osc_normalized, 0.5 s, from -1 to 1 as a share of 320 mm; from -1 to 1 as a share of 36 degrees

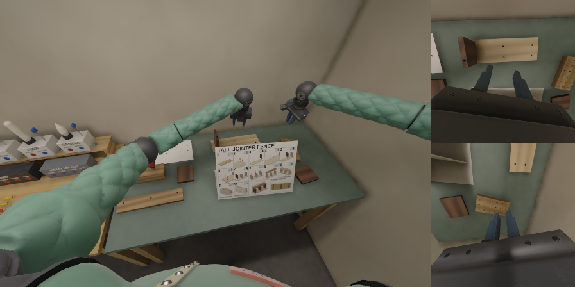R 865 -358 281, 21 -1 -98, 85 50 18, 15. L 875 -85 244, 26 0 -97, -1 -100 -1, 45. Base. Camera 146 0 860, 67 5 -74, 7 -100 0

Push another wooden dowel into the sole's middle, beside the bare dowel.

[0.145, -0.191, -0.362, 0.003, 0.215, -0.001, 0.61, 0.001, 0.001, -0.001, 0.000, 0.000, 0.000, 0.19, 0.000, 0.000, 0.000]
